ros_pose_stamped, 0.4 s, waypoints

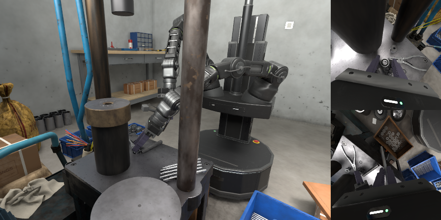R 503 -187 119, 24 16 -96, -83 54 -12, 11. L 702 -227 33, 37 -48 -80, -79 -61 0, 41. Camera 1205 271 432, -78 -54 -31, -57 82 2
right_pose: {position: {x: 0.5031, y: -0.1873, z: 0.1187}, orientation: {x: -0.478, y: 0.866, z: 0.014, w: 0.146}}
right_gripper: {position: 0.0111}
left_pose: {position: {x: 0.7022, y: -0.2266, z: 0.0331}, orientation: {x: 0.850, y: -0.419, z: 0.286, w: 0.142}}
left_gripper: {position: 0.0414}

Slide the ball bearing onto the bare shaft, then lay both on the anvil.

right_pose: {position: {x: 0.5030, y: -0.1872, z: 0.1191}, orientation: {x: -0.478, y: 0.866, z: 0.014, w: 0.146}}
right_gripper: {position: 0.0000}
left_pose: {position: {x: 0.7036, y: -0.2279, z: 0.0186}, orientation: {x: 0.850, y: -0.418, z: 0.288, w: 0.142}}
